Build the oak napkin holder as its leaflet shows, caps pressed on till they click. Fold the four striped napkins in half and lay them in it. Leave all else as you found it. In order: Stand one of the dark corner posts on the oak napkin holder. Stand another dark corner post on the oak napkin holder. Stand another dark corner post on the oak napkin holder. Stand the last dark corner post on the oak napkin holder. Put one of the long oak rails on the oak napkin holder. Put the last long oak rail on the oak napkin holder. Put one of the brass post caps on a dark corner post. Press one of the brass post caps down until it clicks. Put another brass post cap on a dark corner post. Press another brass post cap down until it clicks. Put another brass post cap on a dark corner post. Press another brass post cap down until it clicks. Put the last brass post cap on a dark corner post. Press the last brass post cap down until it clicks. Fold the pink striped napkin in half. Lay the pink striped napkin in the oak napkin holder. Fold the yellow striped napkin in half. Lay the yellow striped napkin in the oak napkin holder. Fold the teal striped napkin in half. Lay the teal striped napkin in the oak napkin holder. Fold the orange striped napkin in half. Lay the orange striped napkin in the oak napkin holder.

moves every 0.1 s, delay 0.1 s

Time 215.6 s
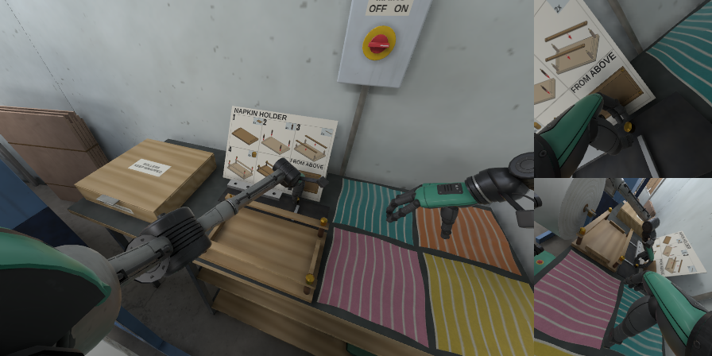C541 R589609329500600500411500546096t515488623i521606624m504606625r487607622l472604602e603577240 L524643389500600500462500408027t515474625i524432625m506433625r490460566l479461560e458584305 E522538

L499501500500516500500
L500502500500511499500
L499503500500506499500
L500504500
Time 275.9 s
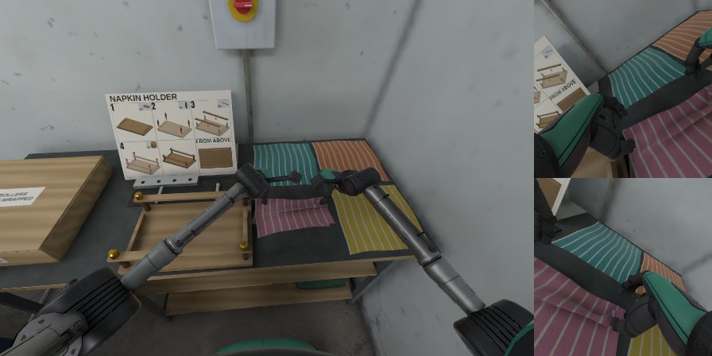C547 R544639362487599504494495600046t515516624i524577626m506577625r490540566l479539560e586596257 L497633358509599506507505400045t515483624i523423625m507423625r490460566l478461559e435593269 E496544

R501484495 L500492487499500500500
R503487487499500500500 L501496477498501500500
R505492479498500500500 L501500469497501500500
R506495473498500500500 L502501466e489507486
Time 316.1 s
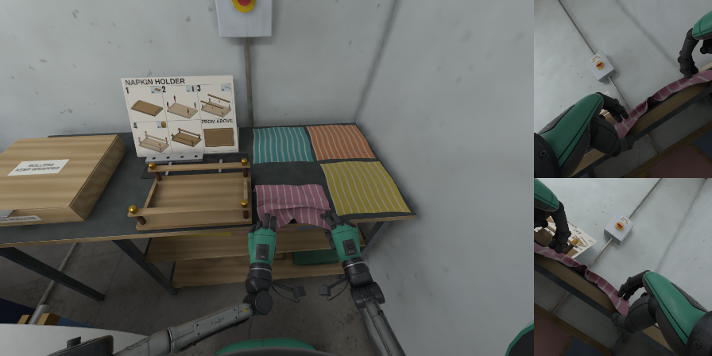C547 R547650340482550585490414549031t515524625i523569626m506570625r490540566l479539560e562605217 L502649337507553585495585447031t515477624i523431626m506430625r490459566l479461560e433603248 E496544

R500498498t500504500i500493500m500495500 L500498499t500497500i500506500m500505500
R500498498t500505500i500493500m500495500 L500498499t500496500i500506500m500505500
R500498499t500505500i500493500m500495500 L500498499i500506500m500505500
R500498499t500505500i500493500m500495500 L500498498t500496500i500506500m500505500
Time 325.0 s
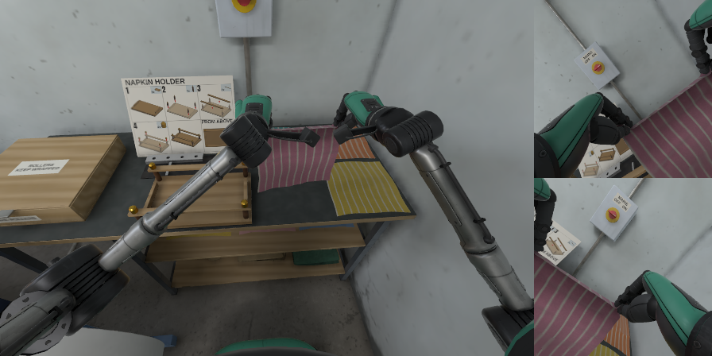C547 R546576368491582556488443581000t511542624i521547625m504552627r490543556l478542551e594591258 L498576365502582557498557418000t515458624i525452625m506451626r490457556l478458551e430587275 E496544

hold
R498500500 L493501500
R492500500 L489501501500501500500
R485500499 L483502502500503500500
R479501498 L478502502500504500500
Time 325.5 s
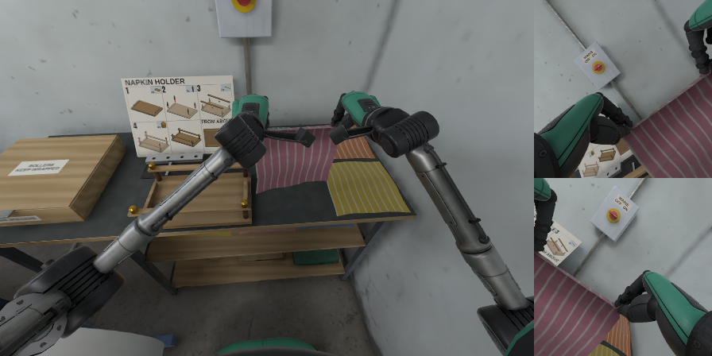C547 R544576368491582556488443581000t511542624i521547625m504552627r490543556l478542551e593591259 L495576365503582557496557418000t515458624i525452625m506451626r490457556l478458551e429587275 E496544

R473501498 L473502502500505500500
R468501497 L469502502500505501500
R464501497500501500500 L465502502500504501500
R462501497500502500500 L463502502500503500500
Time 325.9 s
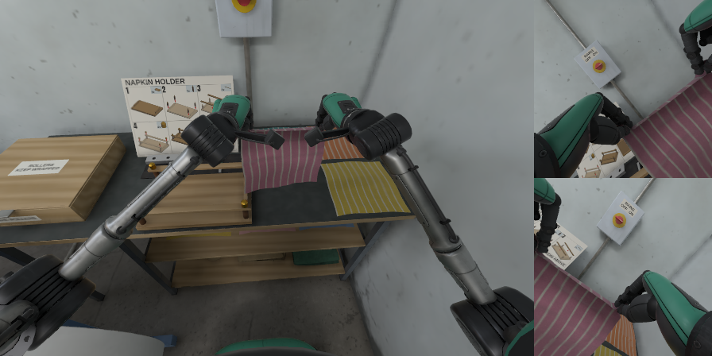C547 R534576367491582556488443581000t511542624i521547625m504552627r490543556l478542551e586594262 L487576366507582557491557419000t515458624i525452625m506451626r490457556l478458551e419586271 E496544

R461500497500502500500 L462501501499503500500e467490486
R462500497499502500500 L462501501e467488486
R462500497 L462500501499502500500
R462501497499502500500 L462501501499502500500
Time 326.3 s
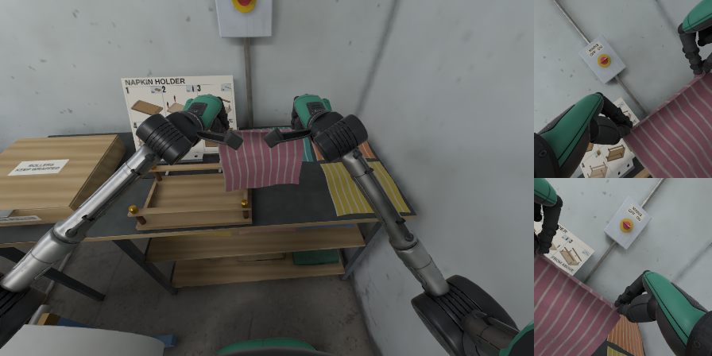C547 R519576366493583556490444582000t511542624i521547625m504552627r490543556l478542551e574597266 L471577366509582556488557419000t515458624i525452625m506451626r490457556l478458551e406583265 E496544

R462501497e476497513 L462500500499502500500
R462500497500502500500e485491519 L462501500499502500500
R462499497500502500500e490486523 L462501501500502500500
R462500497499502500500e490484525 L463501501500502500500
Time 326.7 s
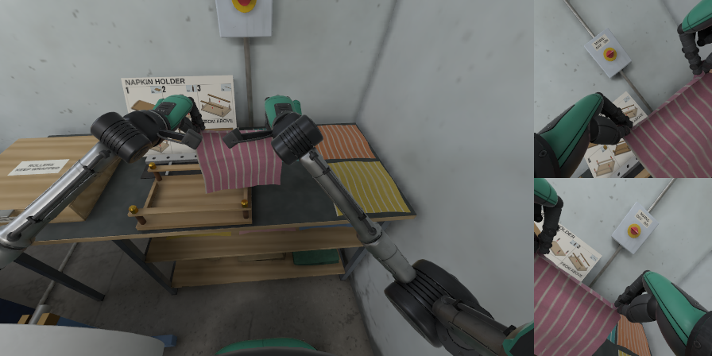C547 R503577365494583556492444583000t511542624i521547625m504552627r490543556l478542551e565596272 L456577366510583555485556418000t515458624i525452625m506451626r490457556l478458551e395577258 E496544

R462500497499502500500e488481526 L463501501499502500500
R463501497499502500500e485481524 L462500501499502500500
R463500498499502500500e478485517 L462500501499502500500
R463500499e471491510 L463501502499502500500
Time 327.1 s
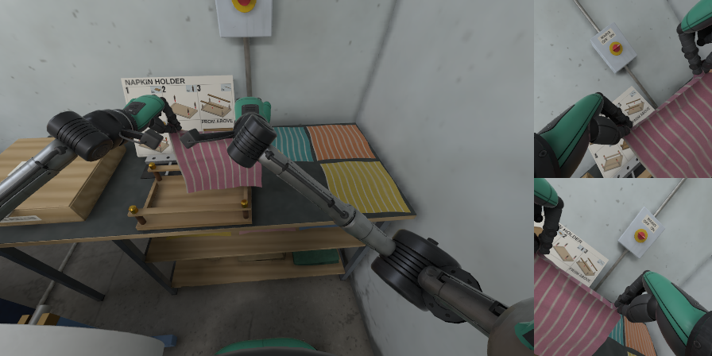C547 R486577363497584555495445583000t511542624i521547625m504552627r490543556l478542551e560588282 L438577367512583554483555418000t515458624i525452625m506451626r490457556l478458551e385570251 E496544

R469502503499501500500e471493507 L470503506499502500500
R476504507498502500500e476493505 L476504511498502501500
R482505511498502500500 L482504516498502501500
R484505513498502500500 L484505517498502501500
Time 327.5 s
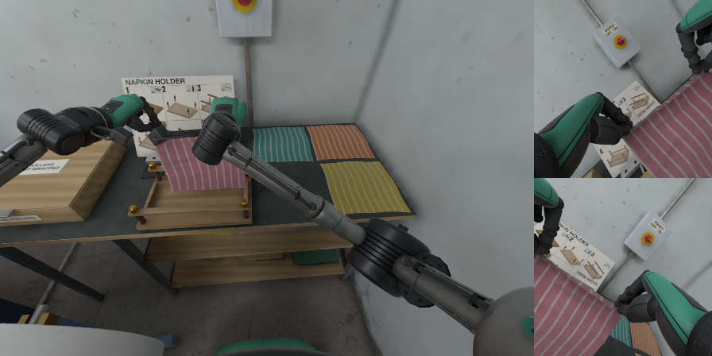C547 R474578365499585553497447585000t511542624i521547625m504552627r490543556l478542551e549585286 L426578370513585552480553418000t515458624i525452625m506451626r490457556l478458551e381563249 E496544

R485506514498502500500e485487509 L485506517498502500500
R484505513498502501500e489483513 L485505517498502500500
R486505512498501501500e493482513 L487506515499502501500
R490506510498501500500e495484511 L490507512499502501500
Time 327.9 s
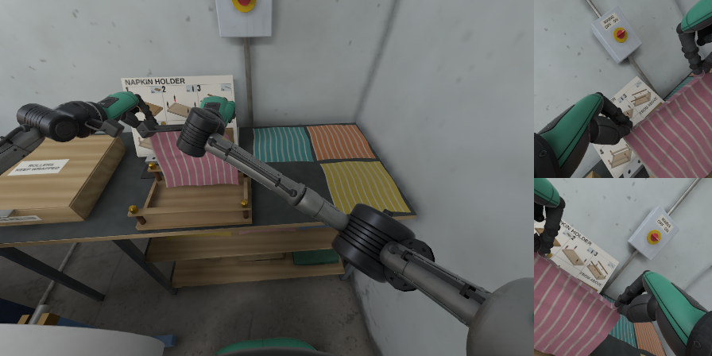C547 R467581371500586551500449586000t511542624i521547625m504552627r490543556l478542551e542579289 L420581377514586549477551417000t515458624i525452625m506451626r490457556l478458551e382561253 E496544

R495507507e499488508 L494507508
R498508504e503494505 L498508504
R500507501500499501500e506497503 L500508500500499500500
R501507498500498500500e507499502 L501508496499498500500
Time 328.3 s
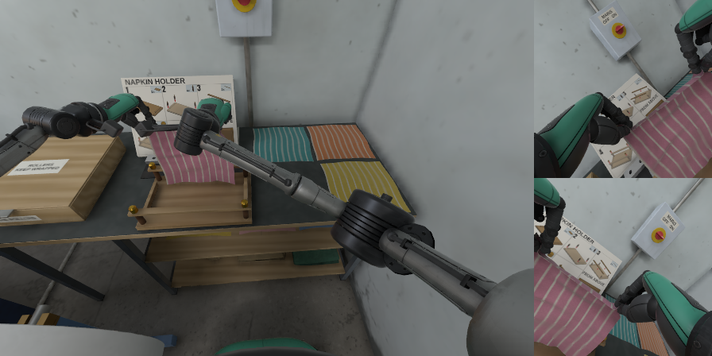C547 R465584373501587550500450587000t511542624i521547625m504552627r490543556l478542551e541574293 L418584380514587548476550417000t515458624i525452625m506451626r490457556l478458551e383562256 E496544

R502505497499498500500e507500501 L501505493499497500500
R501505495498497500500 L500504491499497501500
R501505495 L501504490499498501500
R501505495499498500500 L501505490498498500500
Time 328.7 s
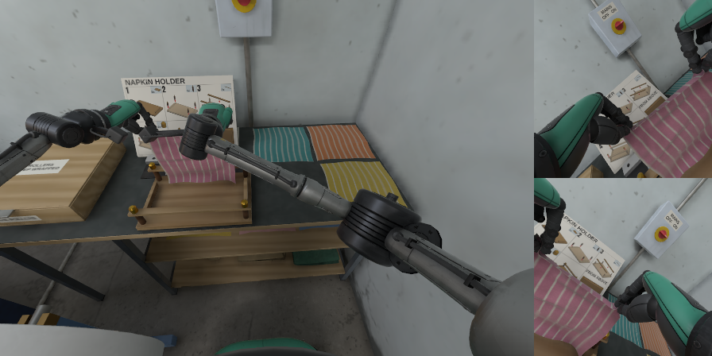C547 R465586372499588548497452588000t511542624i521547625m504552627r490543556l478542551e543574293 L418587377512587547479549415000t515458624i525452625m506451626r490457556l478458551e383563254 E496544

R501505495499497500500 L500505491498497500500
R501505495498497500500 L500505491
R501507494498497500500 L501507489498498501500
R502508492497497500500 L502510487497498501500
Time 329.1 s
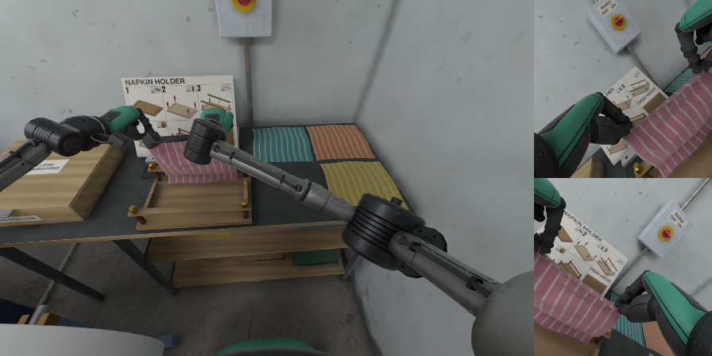C547 R466589370497589546494453588000t511542624i521547625m504552627r490543556l478542551e546576293 L418589373510588546481547414000t515457624i525452625m506451626r490457556l478458551e382563251 E496544

R502511491497497500500 L501511486497497500500
R501511491497496500500 L501511487497497500500
R501511492497496499500 L501511487497498501500
R501511492497497499500 L501511487496498501500
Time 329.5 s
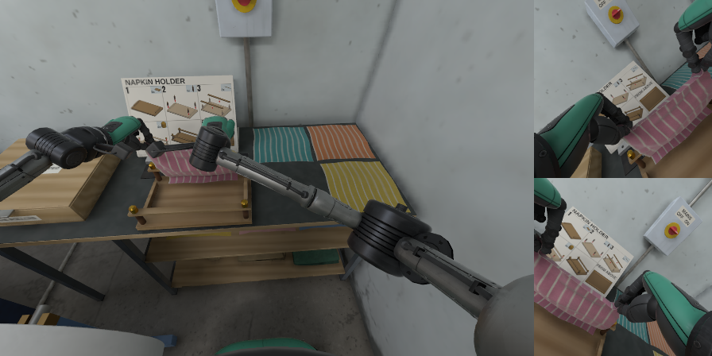C547 R466593366495590543490457590000t511542624i521547625m504552627r490543556l478542551e548579291 L419594368508590543484543411000t515457624i525452625m506451626r490457556l478458551e380563247 E496544

R501511492497497500500 L501511487496498500500
R501511492497496500500 L501511487497498500500
R502510492497496500500 L501511487497498501500
R501511491497497499500 L501511487497498501500
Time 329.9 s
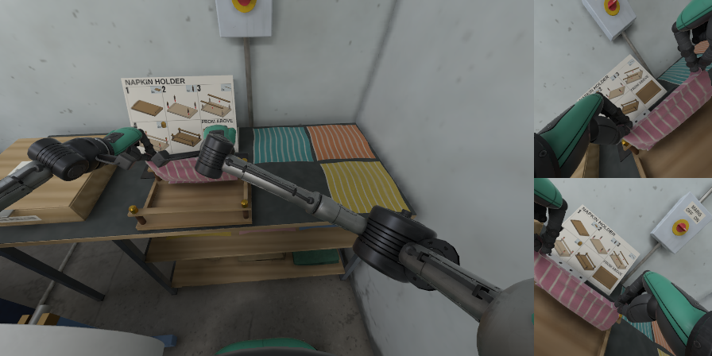C547 R466598363494592539485461591000t511542624i521547625m504552627r490543556l478542551e551581290 L419598362506592539487539409000t515457624i525452625m506451626r490457556l478458551e379563244 E496544

R501511491497498499500 L501511487497498500500
R501512490496498499500 L501512487497499500500
R501512489496498499500e505502498 L501512488496499501500
R501512489497499499500e505502498 L501512488496500501500
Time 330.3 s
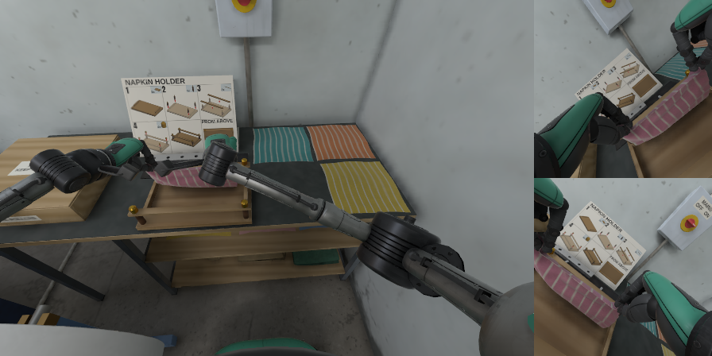C547 R467602359493594535482465592000t511542624i521547625m504552627r490543556l478542551e553583288 L419603357505593536489536407000t515457624i525452625m506451626r490457556l478458551e378563241 E496544

R501512490497499499500 L501511488496500500500
R501512490496499500500 L501512487496500500500
R501511490496498500500 L501512487497499500500
R501511489497498499500 L501512488497499501500
